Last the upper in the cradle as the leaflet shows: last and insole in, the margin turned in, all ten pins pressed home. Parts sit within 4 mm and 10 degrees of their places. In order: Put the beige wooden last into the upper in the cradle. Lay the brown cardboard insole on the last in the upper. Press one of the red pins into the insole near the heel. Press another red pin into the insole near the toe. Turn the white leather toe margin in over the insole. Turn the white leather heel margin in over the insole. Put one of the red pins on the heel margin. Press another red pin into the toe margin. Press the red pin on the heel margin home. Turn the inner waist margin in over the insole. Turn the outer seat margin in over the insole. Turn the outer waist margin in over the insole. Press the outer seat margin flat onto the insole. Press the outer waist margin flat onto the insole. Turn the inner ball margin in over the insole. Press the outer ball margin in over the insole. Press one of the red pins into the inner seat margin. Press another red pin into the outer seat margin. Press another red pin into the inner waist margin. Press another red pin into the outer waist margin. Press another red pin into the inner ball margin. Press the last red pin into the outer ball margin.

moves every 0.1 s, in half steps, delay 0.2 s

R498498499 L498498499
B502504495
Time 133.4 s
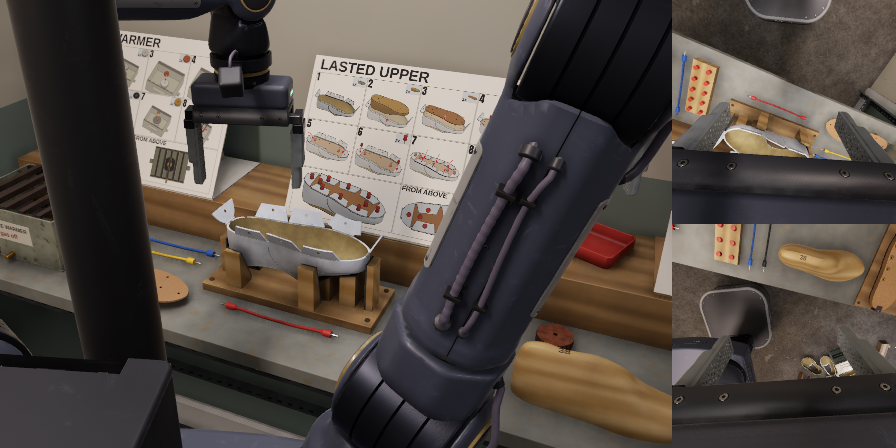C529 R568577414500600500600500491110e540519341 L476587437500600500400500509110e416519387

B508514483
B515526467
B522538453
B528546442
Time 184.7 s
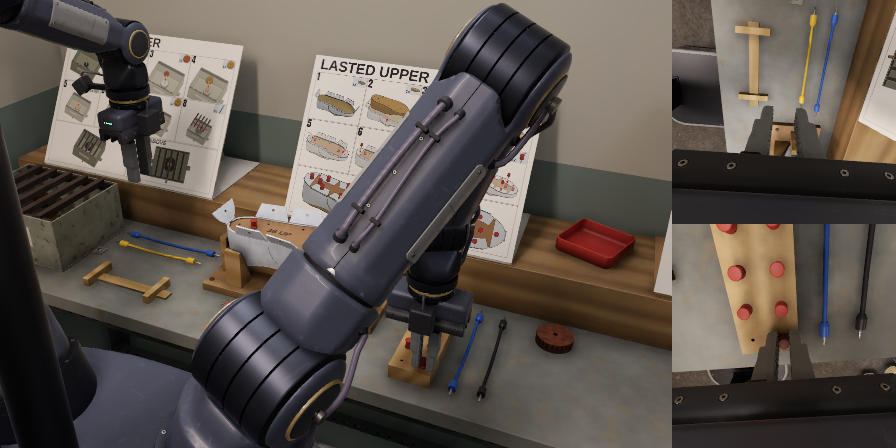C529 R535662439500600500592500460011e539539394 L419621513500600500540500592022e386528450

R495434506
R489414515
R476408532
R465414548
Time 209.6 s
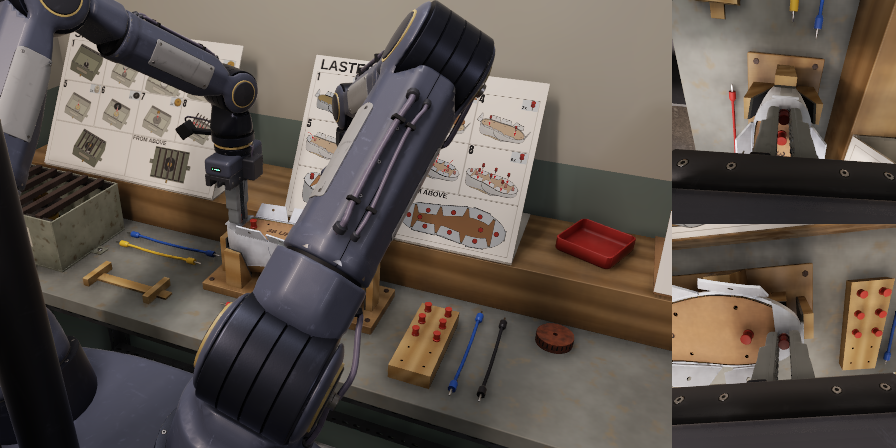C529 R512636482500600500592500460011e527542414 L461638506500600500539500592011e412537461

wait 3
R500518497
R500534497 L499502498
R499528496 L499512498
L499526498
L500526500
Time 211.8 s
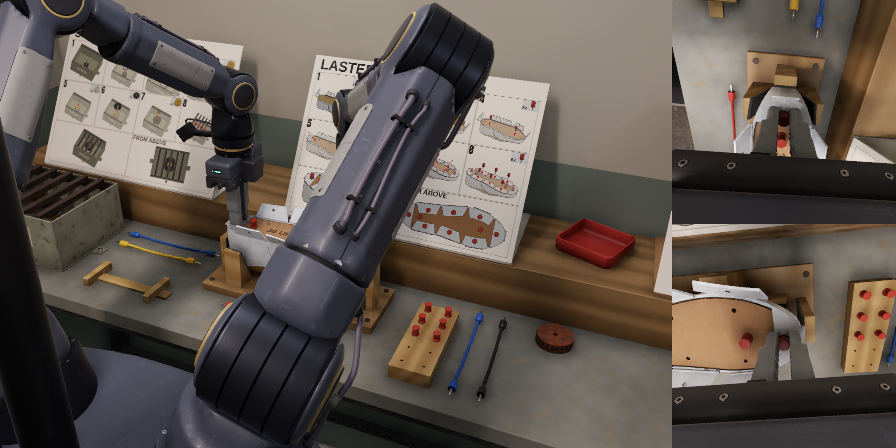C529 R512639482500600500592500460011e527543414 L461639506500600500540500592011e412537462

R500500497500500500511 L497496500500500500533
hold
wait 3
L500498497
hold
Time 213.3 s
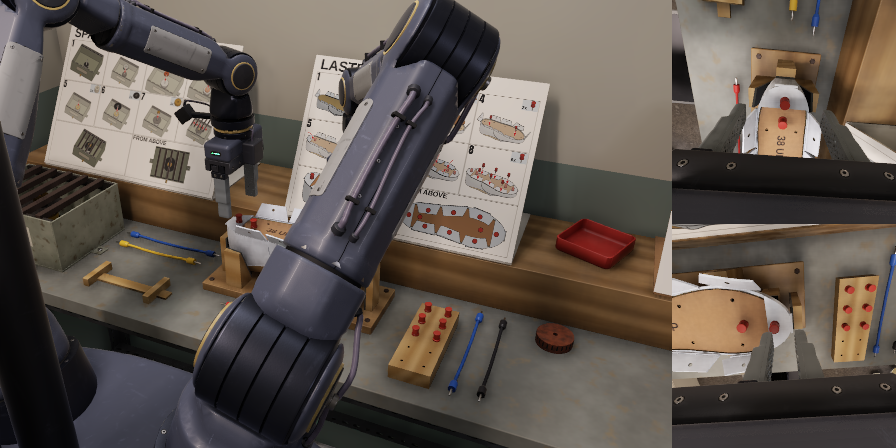C529 R517627478500600500592500460022e528538407 L463628505501600501539499592092e410534458

R590484437 L533498481508500497500
R588484438e524488441 L531500482508500497500
R588484438499500498500e522492445 L530502480508502497500
R571486448 L530502480508500497500
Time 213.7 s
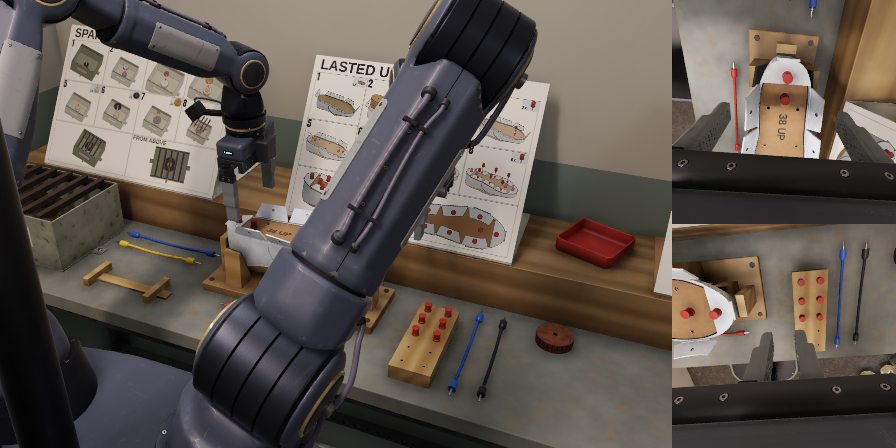C529 R535623466499600500592501460022e533534393 L470628501503600506539493592110e413532455

R552490462 L531502482508500497500
R529494479 L527512483506500495500
L518526487
L512530499502500499500
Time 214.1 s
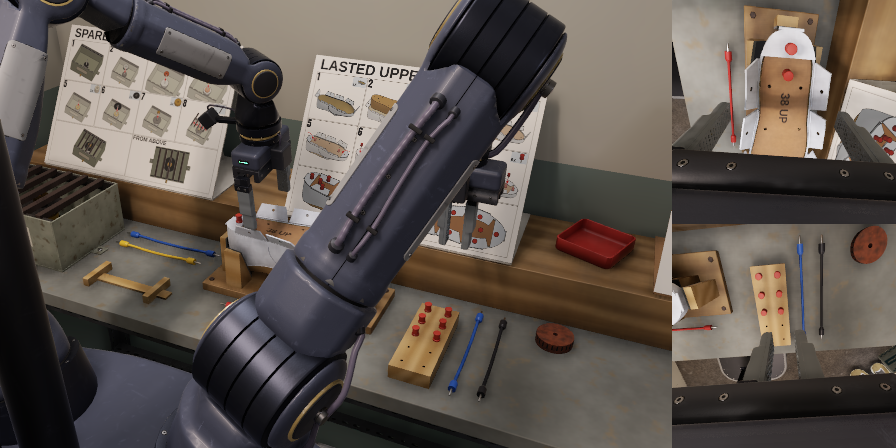C529 R547621457500600500592500460022e535533386 L476629497505599512539487591110e416532453

L509522513
R498498497 L506516518497500502500
L502512513486500505500
L500510503482500506500
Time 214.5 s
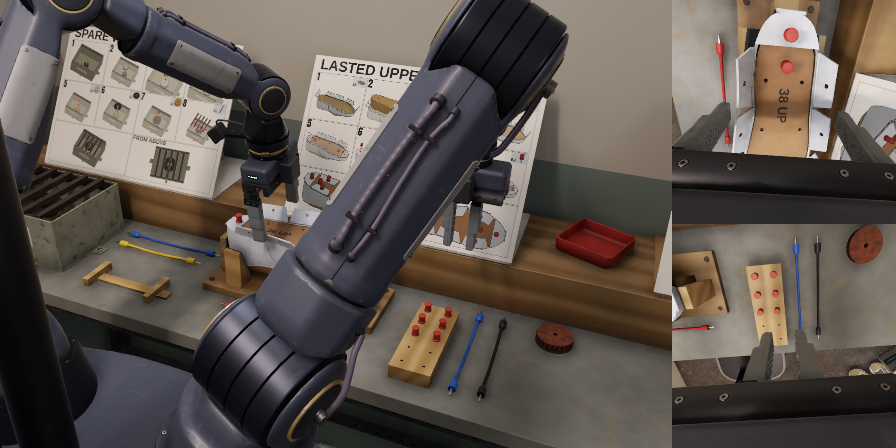C529 R548621457500600500592500460022e535533386 L479634499505599511539488591110e420535455

L495508494485500506500
L495504489491500504500
hold
L498500497
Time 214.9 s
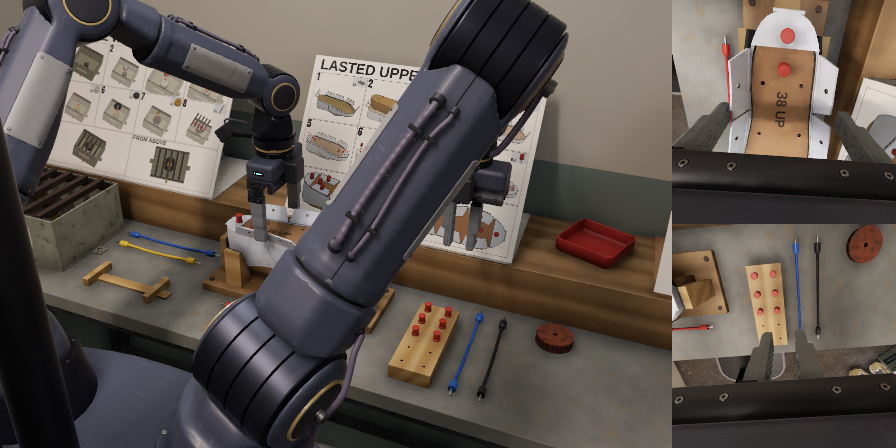C529 R548621457500600500592500460022e535532386 L479636499500600500540500592110e422539460

L498500497500500500460
L499498498500500500460
L499498498500500500460
hold
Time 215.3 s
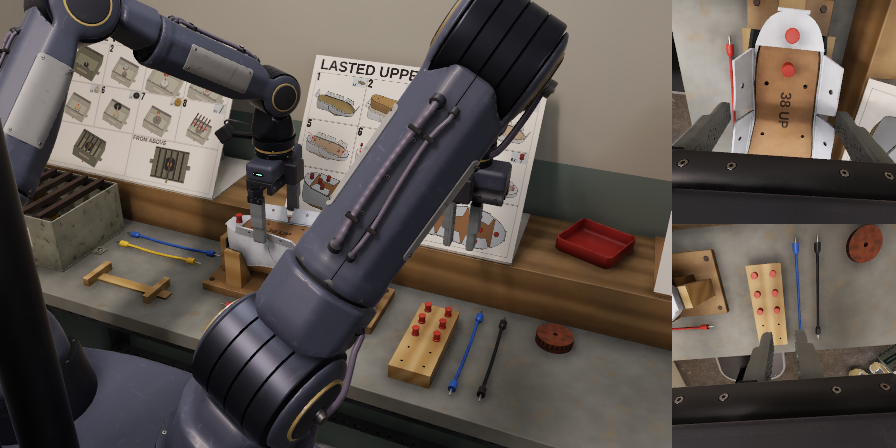C529 R547621457500600500592500460022e535532386 L479636498500600500540500592110e422539460

hold
L496502498500500500490
L497500500500500500460
L497498500500500500460
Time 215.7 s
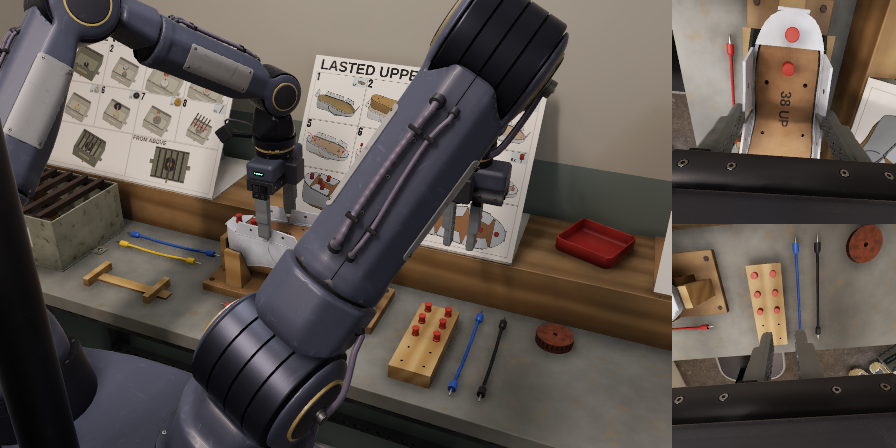C529 R548621457500600500592500460022e535532386 L479636498500600500540500592085e422539460

L499498498500500500460
L499498498500500500460
L497498500500500500490
L497498500500500500487
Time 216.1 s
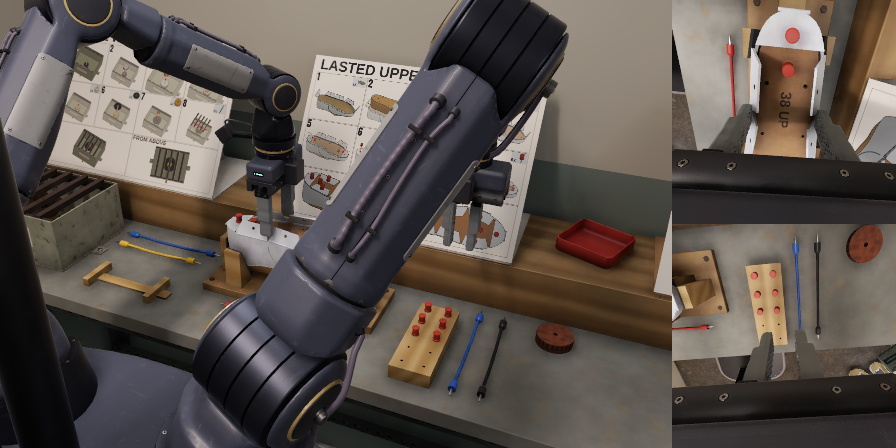C529 R547621457500600500592500460022e535532386 L479636498500600500540500592051e422539460

hold
hold
hold
hold
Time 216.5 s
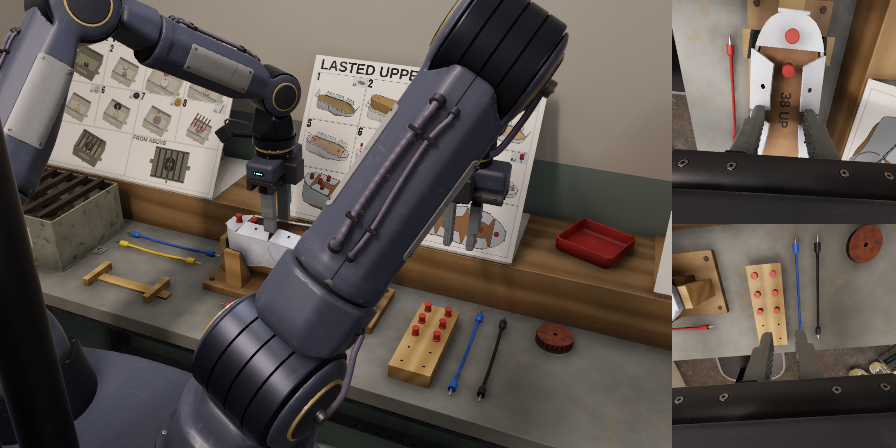C529 R547621457500600500592500460022e535532386 L478636498500600500540500592038e422539460

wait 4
R497498500
hold
hold
hold
L499506498
L498514497
L498518497
L499514498
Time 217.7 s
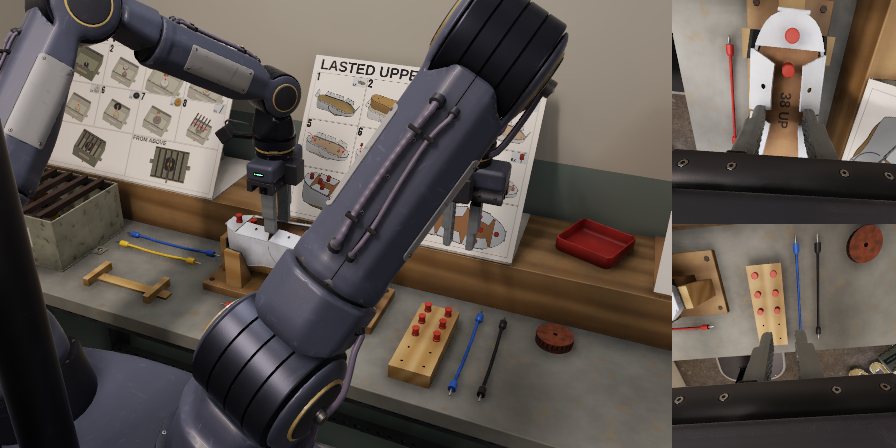C529 R547621457500600500592500460022e535532386 L478637498500600500540500592038e422540460

L500494497
L506472495500500500540
L519452489502500499540
L532442479503500498540
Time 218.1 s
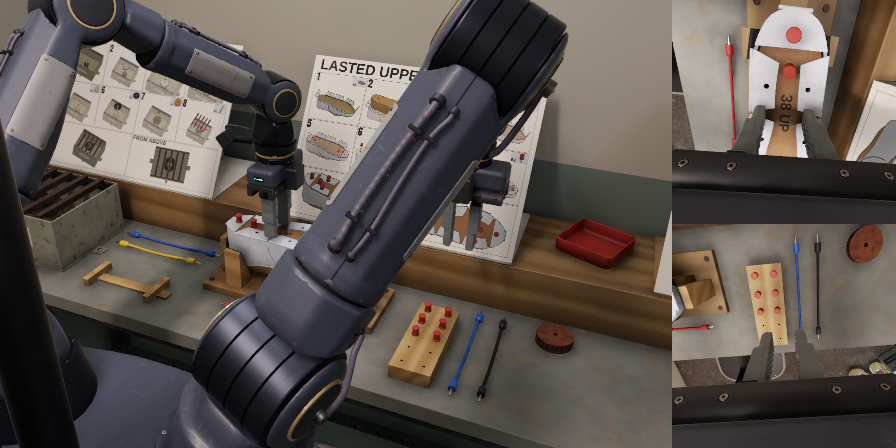C529 R547621457500600500592500460022e535532386 L479637498500600500540500592038e422539460

L548458470508500497540
L558484465509500496540
L562498462511500495540
L560500464511500495540
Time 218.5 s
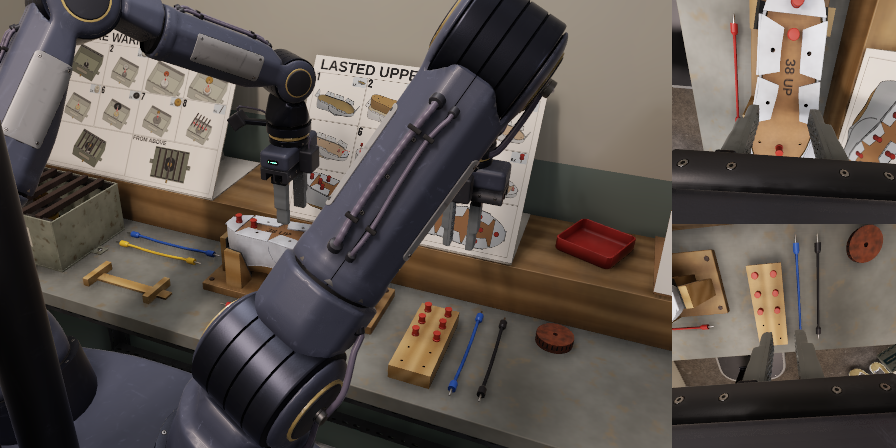C529 R547621457500600500592500460022e535532386 L489629492502600504540495592065e426537455

L556502464511500495531
L549510469509500496500
L530522483
L513530498
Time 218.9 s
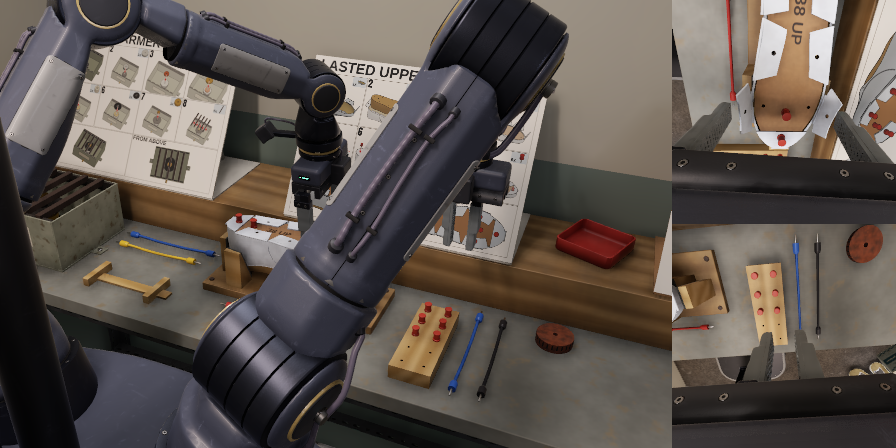C529 R547621457500600500592500460022e535532386 L501630485505599512539487591110e433537450

L505522514502500499500
L505508521500500500500
R497498500 L505506516491500504500
L500508507480500507500
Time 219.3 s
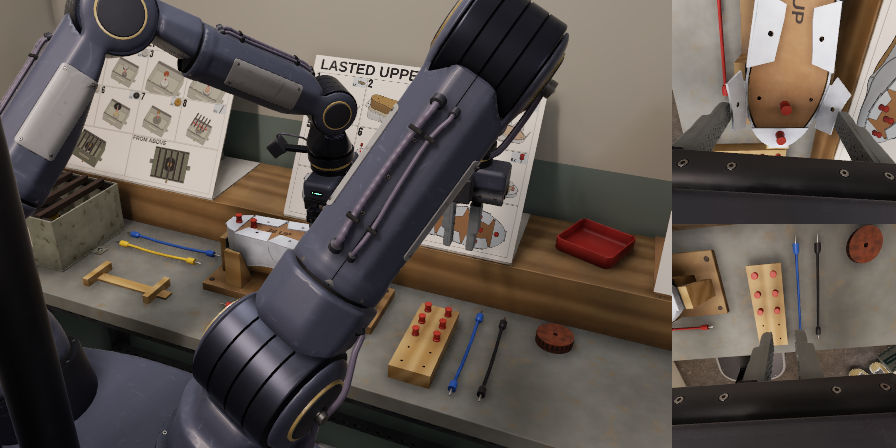C529 R547621457500600500592500460022e535532386 L504634487505599512539487591110e436541451

L496510495480502507500
L491510487486500505500
L490510483492500503460
L489510485495500504460
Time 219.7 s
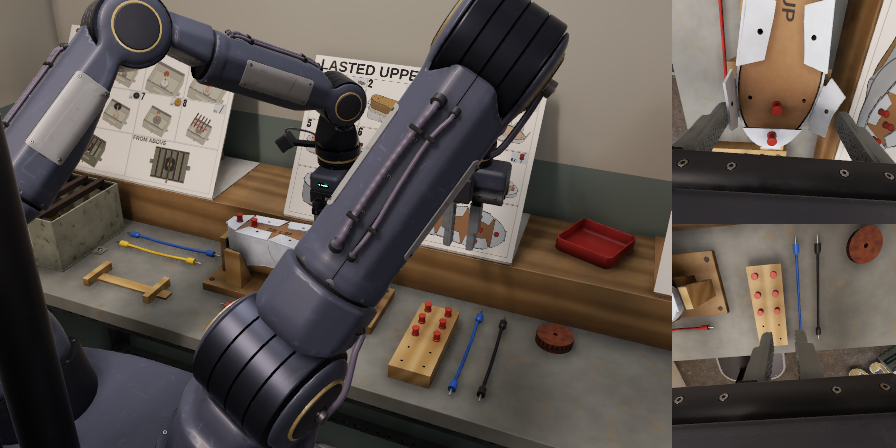C529 R548621457500600500592500460022e535532386 L504635488502600502540497592110e438545455

L491512487494500505460
L492512489
L492514486491500504460
L497512492494500502469
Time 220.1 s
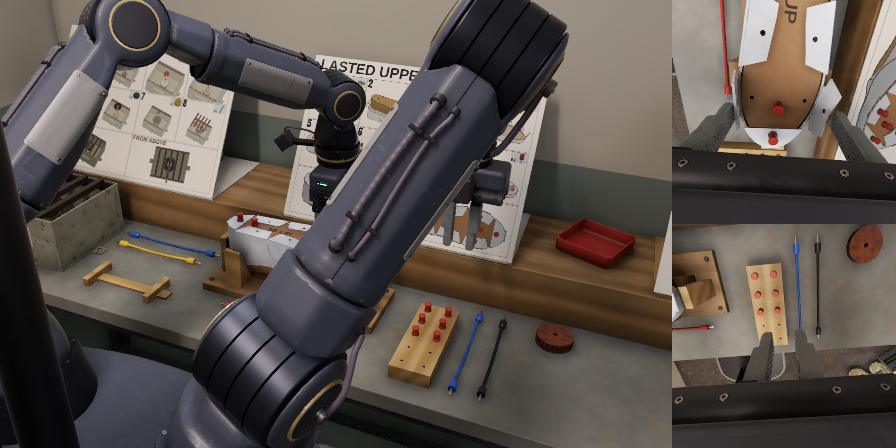C529 R547621457500600500592500460022e535532386 L503635487500600502540498592085e438545455

hold
hold
hold
hold
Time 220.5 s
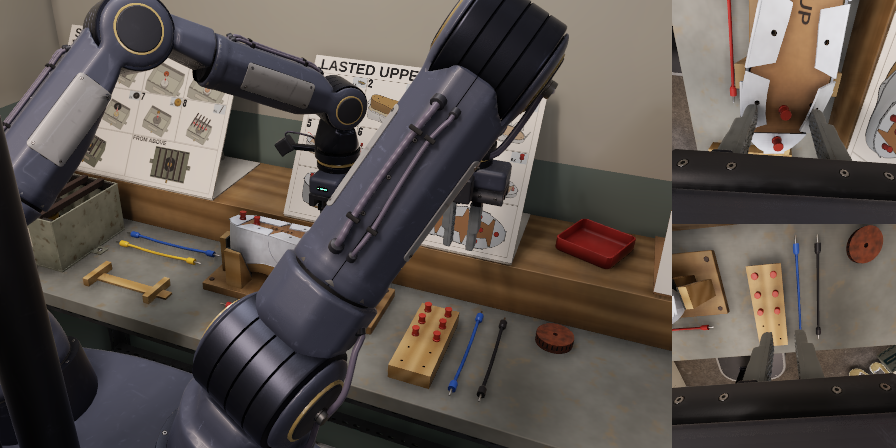C529 R547621457500600500592500460022e535533386 L503637487500600500540500592054e439546456

hold
L497504500
L497510500
L497514500
L497518500
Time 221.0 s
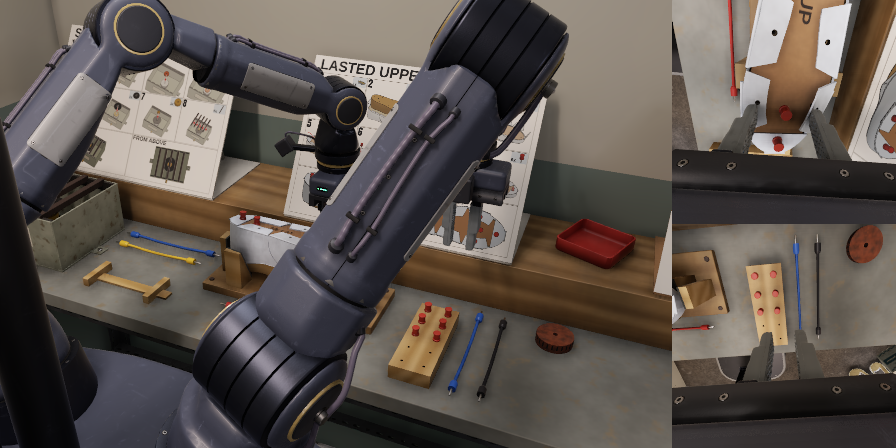C529 R547621457500600500592500460022e535532386 L503637487500600500540500592054e439546456

hold
hold
L496508501
hold
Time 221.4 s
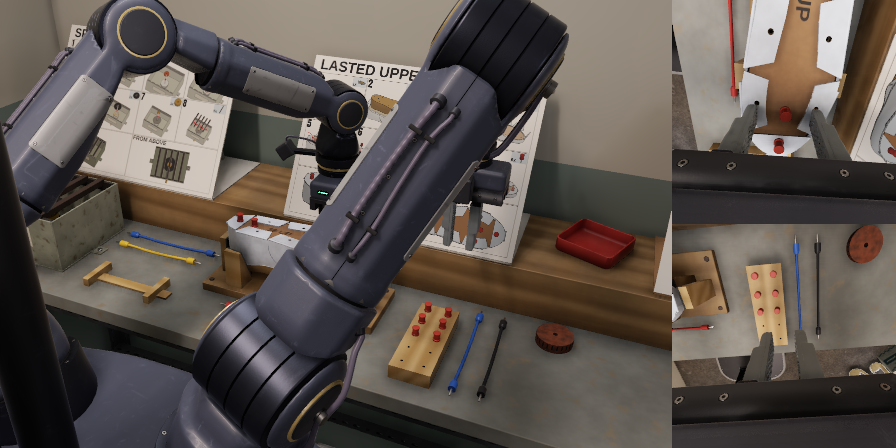C529 R548621457500600500592500460022e535533386 L504639486499600499539501592055e439547457

R496500498 L496502501
R492510499 L496490501
R486524501 L491472501
R473544500 L473450507
R463564500 L451444514
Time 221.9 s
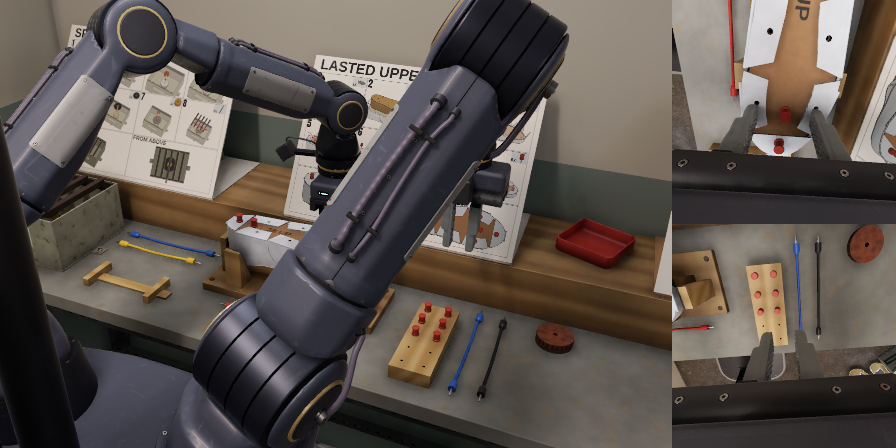C529 R546624458500600500592500460022e535533387 L503636487499600499539501592054e438546456

R458578501 L425458523
R457582502 L406478527e434462498
R463582500 L395488529
R470578500 L394488530
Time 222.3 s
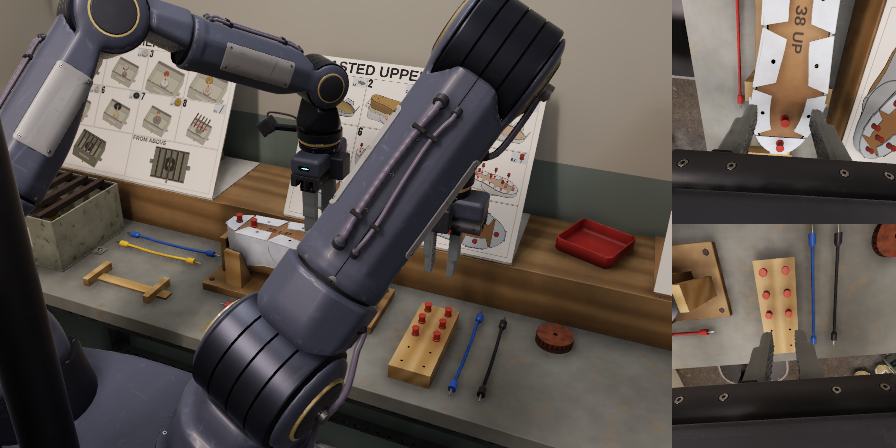C529 R540637458500600500592500460022e536536393 L492628490500600500540500592054e426538455

R483556500 L398490530
R493536500 L397490528500500500500
R497516500 L395488529
R498504497 L395488529
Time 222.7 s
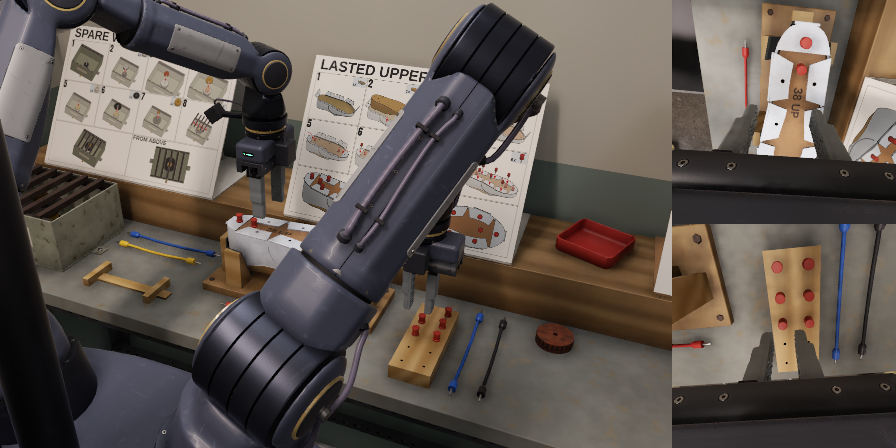C529 R535652458500600500592500460022e538541400 L470626497500600500540500592054e411532455

L395488529
L395488529
L398490530
L398490530
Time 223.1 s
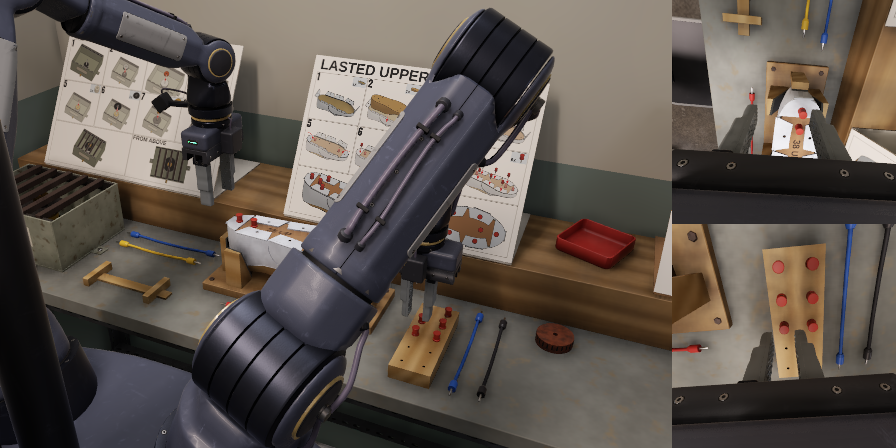C529 R534653458500600500592500460022e538541401 L448624504500600500540500592054e398529453

L401490527
L406488527
L427492519
L452494513
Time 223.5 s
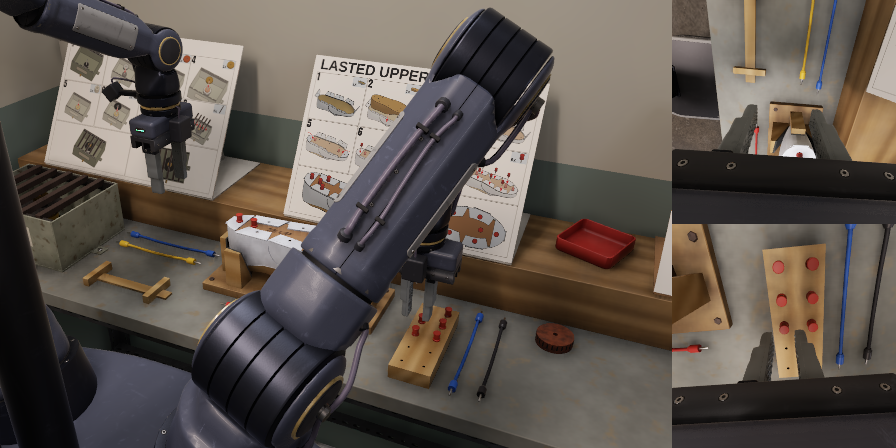C529 R534653458500600500592500460022e538541401 L427622510500600500540500592054e388528451

L478496506
hold
hold
hold
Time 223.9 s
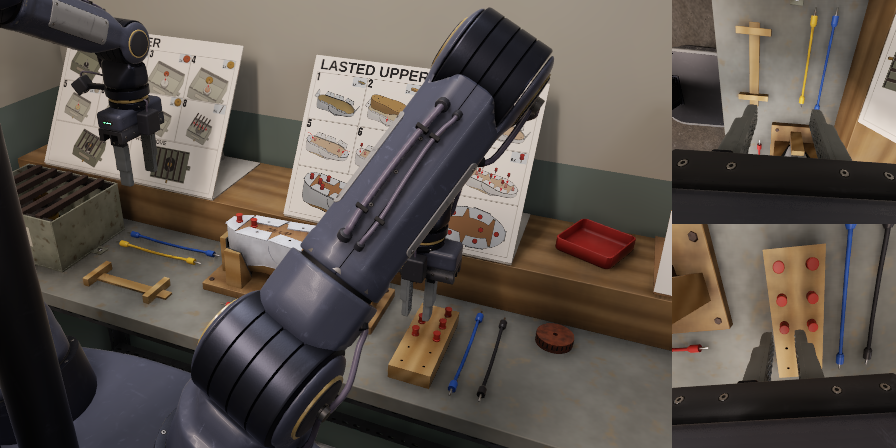C529 R534653458500600500592500460022e538541401 L418621513500600500540500592054e385528451

hold
hold
L500500497
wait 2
L500498497
hold
R499500498
R499508498
R500518500
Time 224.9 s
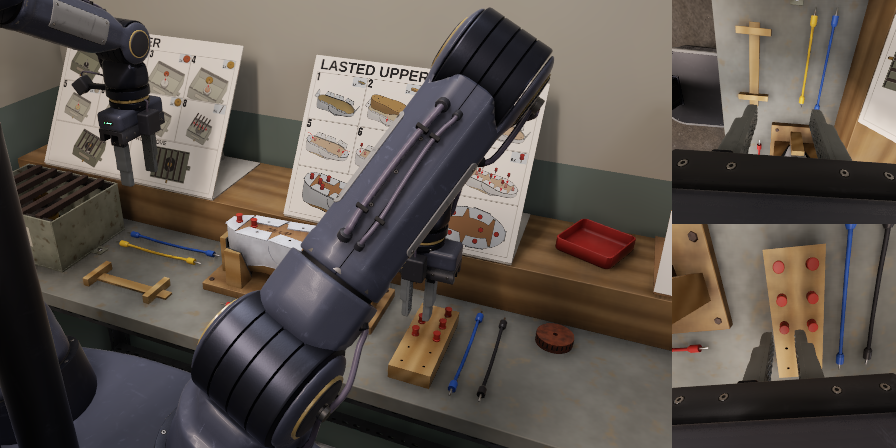C529 R534653458500600500592500460022e538541401 L419621513500600500540500592054e386528451

R502528499
R500532497
R499530498
R499522498
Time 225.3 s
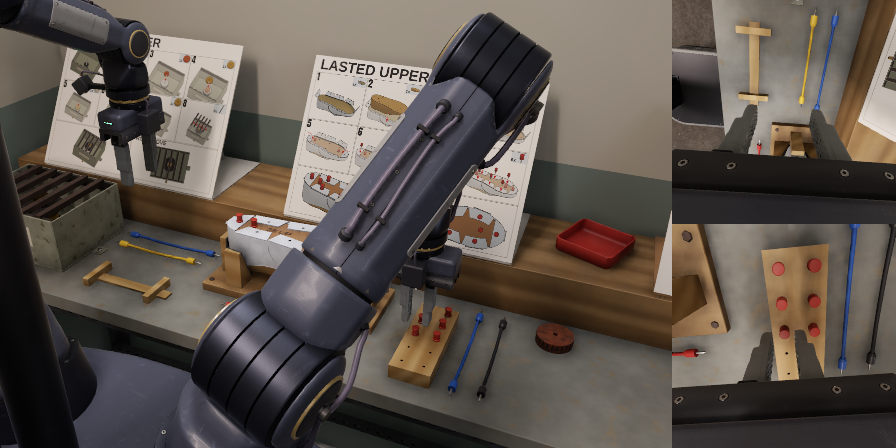C529 R535658458500600500592500460022e539544404 L419621513500600500540500592054e386528451

R499510498e510510503
Re508506497
hold
R499498498500500500478
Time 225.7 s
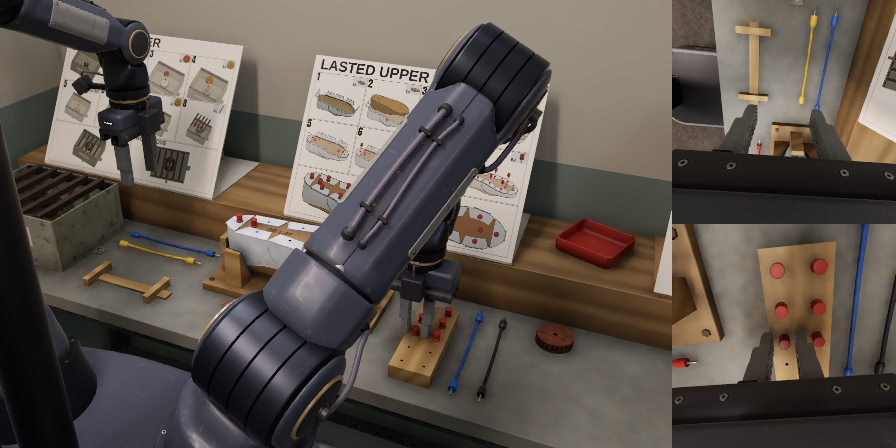C529 R534662458500600500592500460022e540546405 L419621513500600500540500592054e386528451

hold
hold
hold
hold
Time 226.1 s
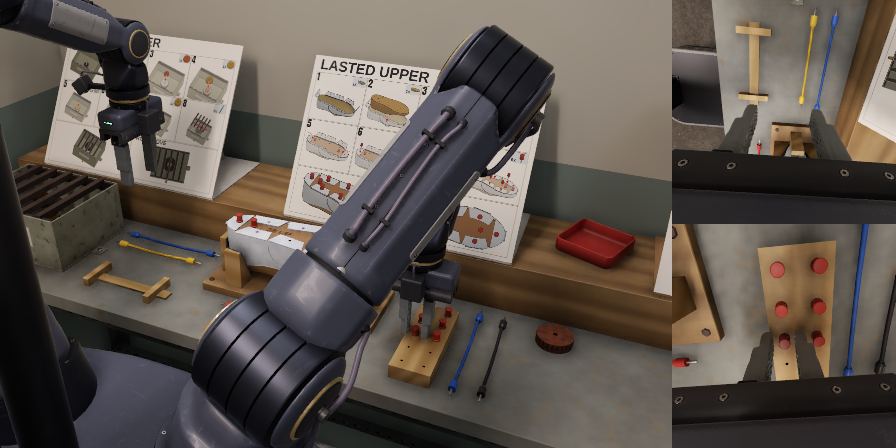C529 R534662458500600500592500460012e540546405 L419621513500600500540500592054e386528450

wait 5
R502500499
hold
hold
hold
R500484497
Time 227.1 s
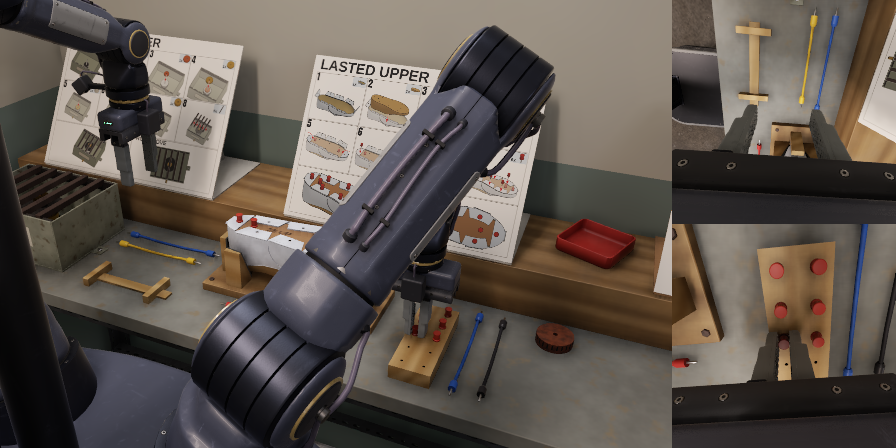C529 R535662458500600500592500460011e540546405 L419621513500600500540500592054e386528450

R499466498
R496438501
R491416504
R481404514
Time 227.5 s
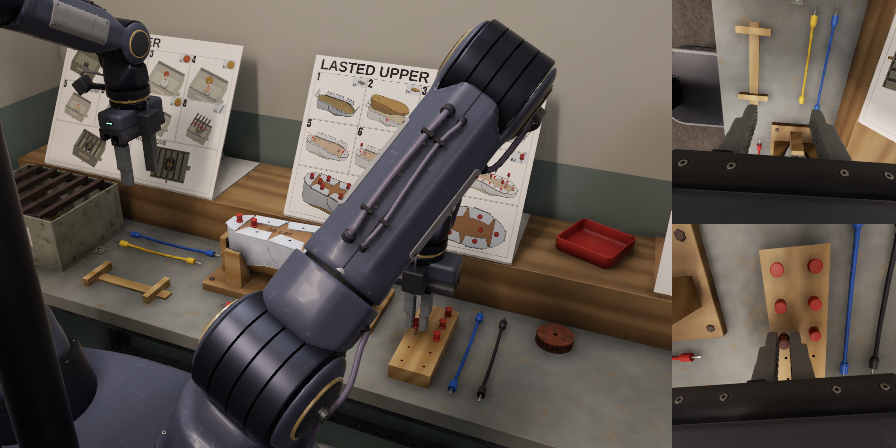C529 R534655458500600500592500460011e539543401 L419621513500600500540500592054e386528450

R468402524
R458408531500500500500
R450418534
R439440545
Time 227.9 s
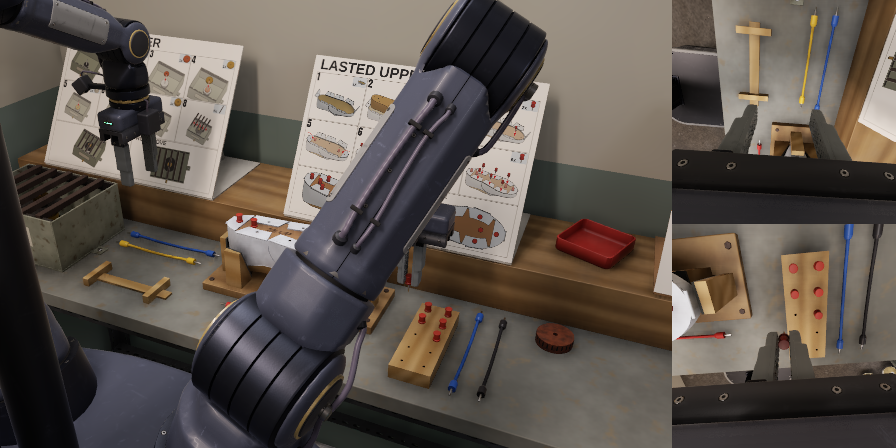C529 R527633464500600500592500460011e533535396 L419621513500600500540500592054e386528451

R426460554
R419482559
R418494560
R417500563e471526566
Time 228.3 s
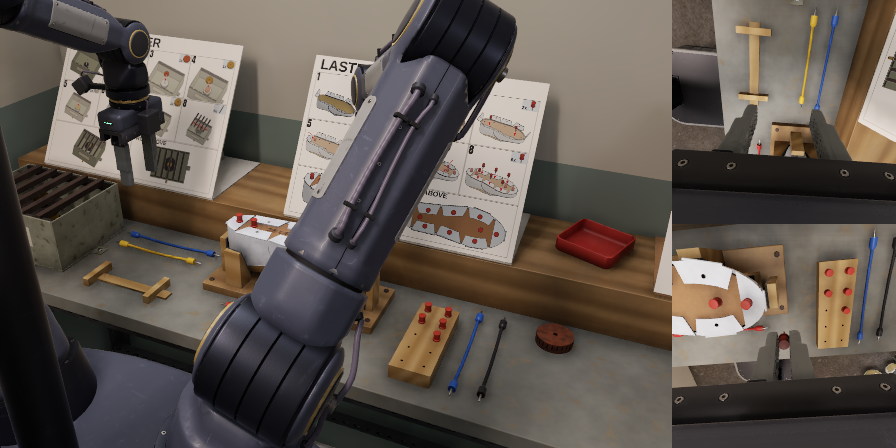C529 R514626474500600500592500460011e527535404 L419621513500600500540500592054e386528451

R417500563e467530566
R418500560e460530564
R418500560
R416498561
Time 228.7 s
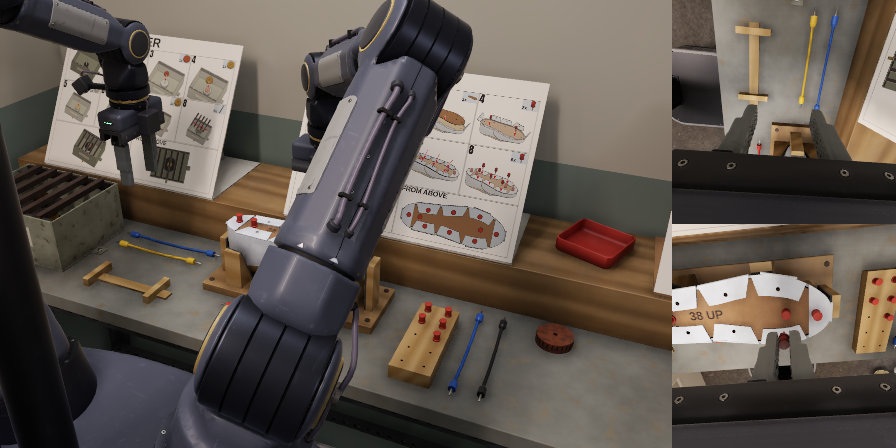C529 R497626488500600499592500460011e519541418 L419621513500600500540500592054e386528450

R416500561
R424508555
R432518549
R456528532 L500498497
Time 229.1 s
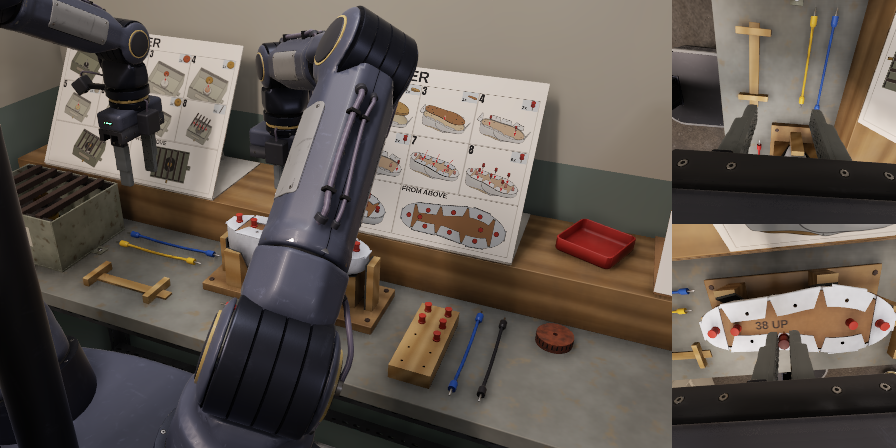C529 R479627501500600499592499460011e507549430 L419621513500600500540500592054e386528450

R482530513
R500518500
hold
hold
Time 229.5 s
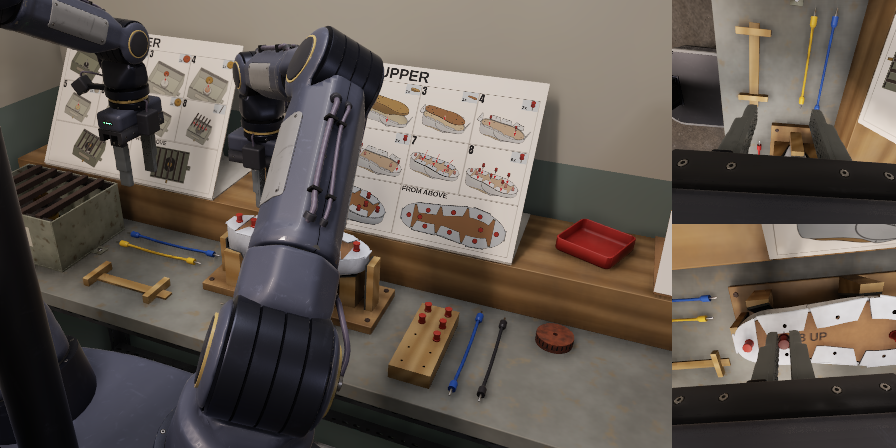C529 R474632506500600500592500460011e502554435 L418621513500600500540500592054e386528450

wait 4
R502498496
hold
hold
hold
R502508499
R502516499
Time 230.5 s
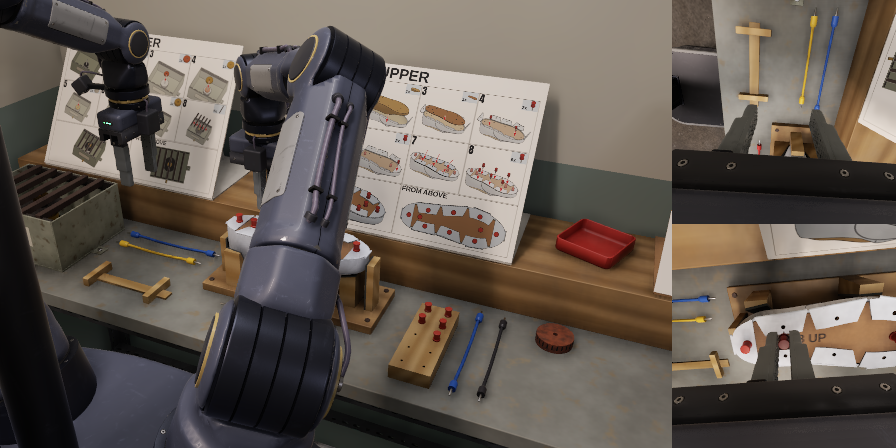C529 R474632506500600500592500460011e502553435 L418621513500600500540500592054e386528450

R502520499
R502518499
R502512499
hold
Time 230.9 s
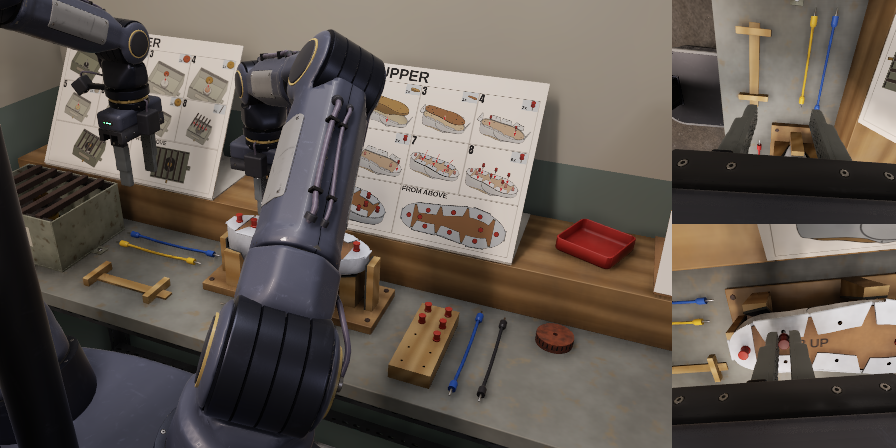C529 R474637506500600500592500460011e502555436 L418621513500600500540500592054e386528450

hold
hold
R500516497
R500532497
R502526496
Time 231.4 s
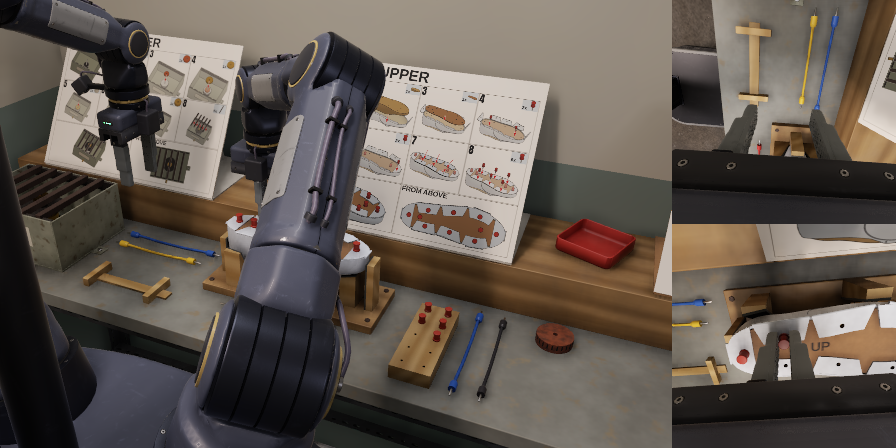C529 R474637506500600500592500460011e502556436 L418621513500600500540500592054e386528450

hold
hold
hold
R502506493
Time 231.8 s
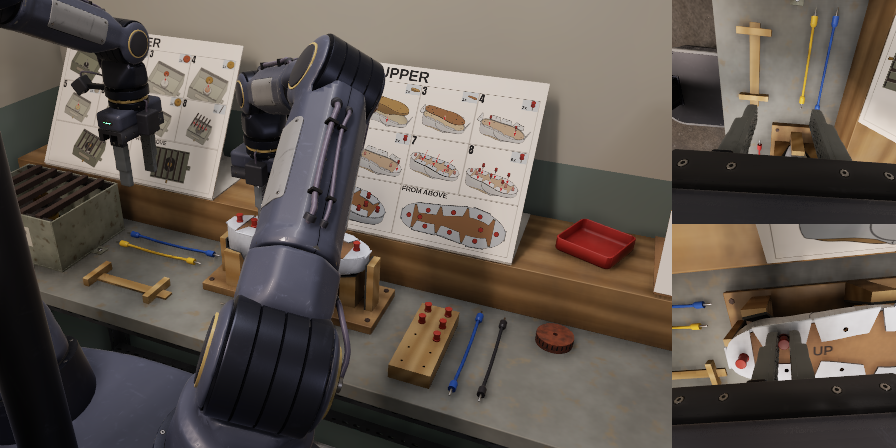C529 R474639506500600501592500460011e503556437 L418621513500600500540500592054e386528451

R502496493
R502494493
hold
hold
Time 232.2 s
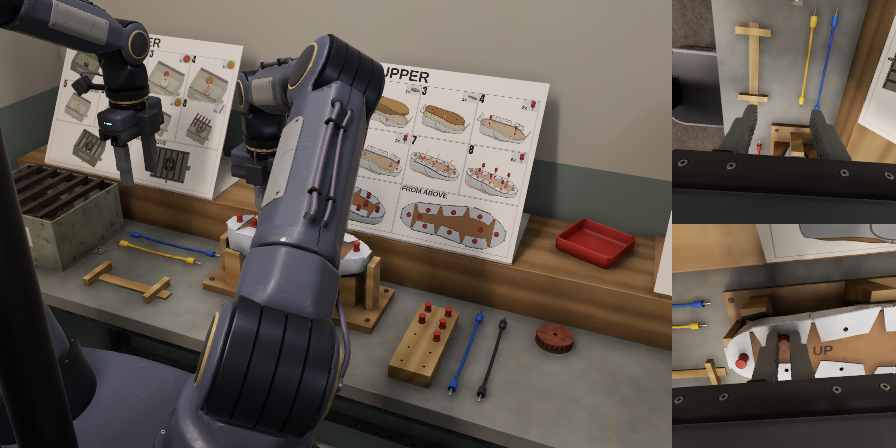C529 R474639506500600500592500460011e502556437 L418621513500600500540500592054e386528451

hold
R502496496500500500511
hold
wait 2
R500496497
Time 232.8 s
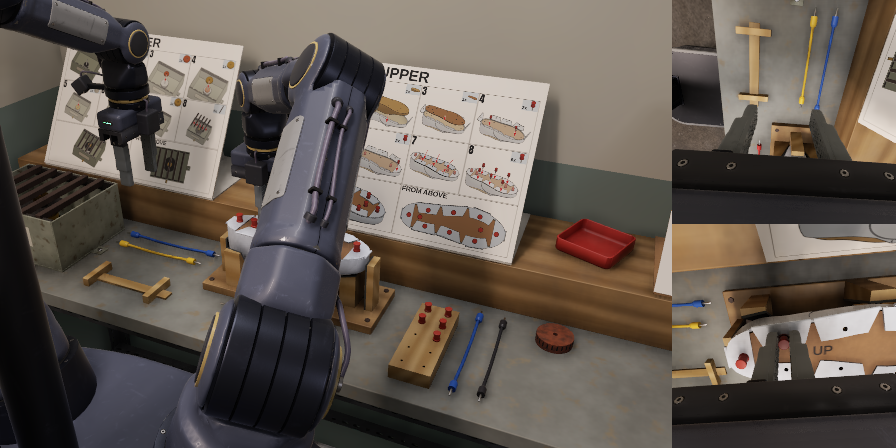C529 R474639506500600500592500460019e503555436 L418621513500600500540500592054e386528450

R499482498
R504466495
R526458478e528476477
R554464458
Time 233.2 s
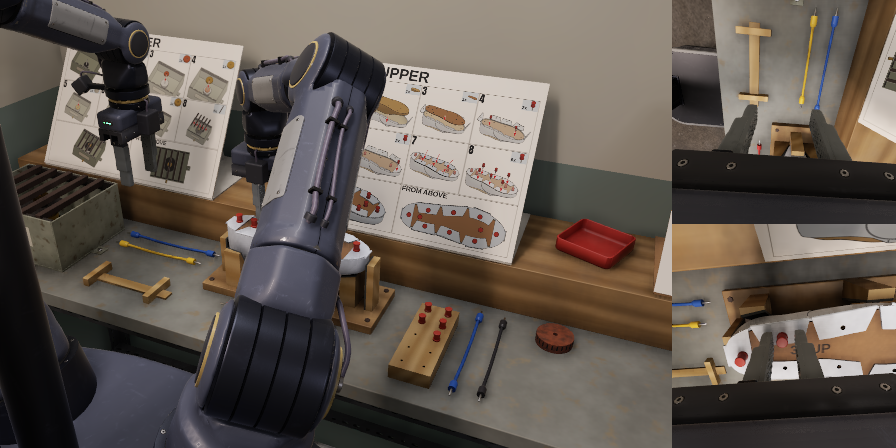C529 R474636506500600500592500460022e503554435 L418621513500600500540500592054e386528450

R576478442
R586492435
R591498431
R589500432
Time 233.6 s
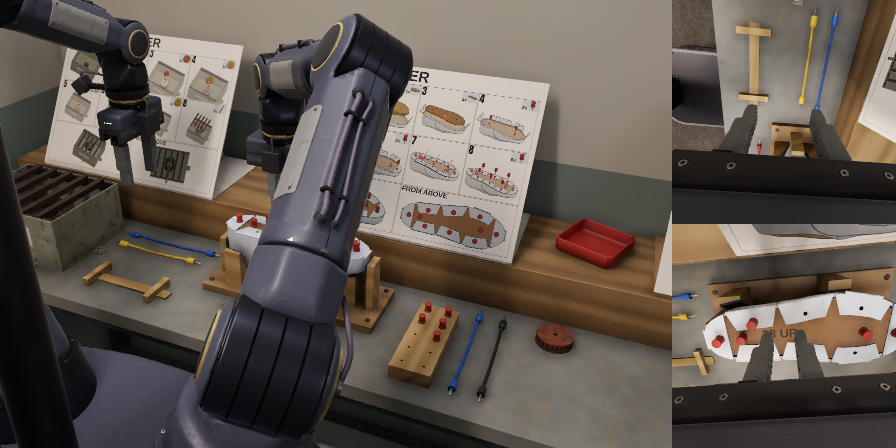C529 R489630495500600500592500460022e514545425 L419621513500600500540500592054e386528451

R591500431
R589498432
R591498431e546482434
R591502431e543486437
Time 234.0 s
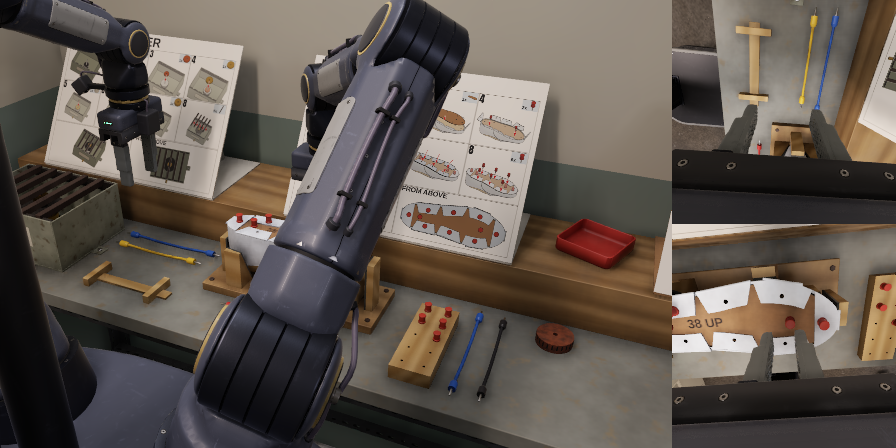C529 R505630483500600500592500461022e525539411 L419621513500600500540500592054e386528451

R589512432
R585524436
R583542437
R575558443
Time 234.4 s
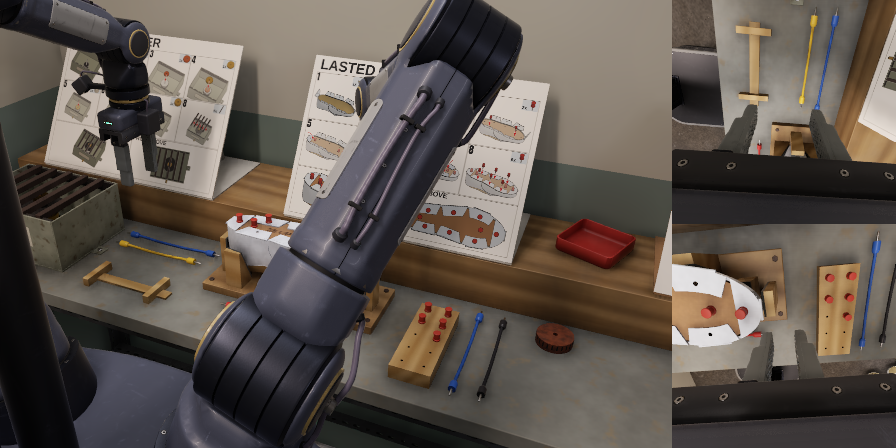C529 R527633467500600500592500460022e533536398 L419621513500600500540500592054e386528451

R565570450
R555574457
R534562472
R515546487
